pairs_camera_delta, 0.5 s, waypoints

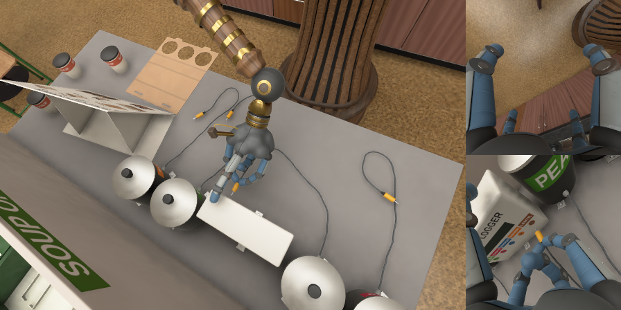R 19 72 723, -23 85 48, 48 -33 81, 95, tips 0 -141 158, 10 0 176, 0 -26 113, -9 0 176. L 907 -347 334, 18 36 91, -92 -26 28, 195, tips 0 110 179, 110 0 179, 0 -110 179, -110 0 179. Base. Camera 762, -18 -37 -91

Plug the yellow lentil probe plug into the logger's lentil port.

R: position x=-6 y=+9 z=-2 rotation rx=-1.4 ry=-0.6 rz=+0.5 grip=+1 thumb thumb_x=+0 thumb_y=+0 thumb_z=+0 index index_x=-16 index_y=+0 index_z=-11 middle middle_x=+0 middle_y=+0 middle_z=+0 ring ring_x=+16 ring_y=+0 ring_z=-11 | L: position x=+0 y=+0 z=+0 | base forward=+0 left=+0 turn_left=+0.0
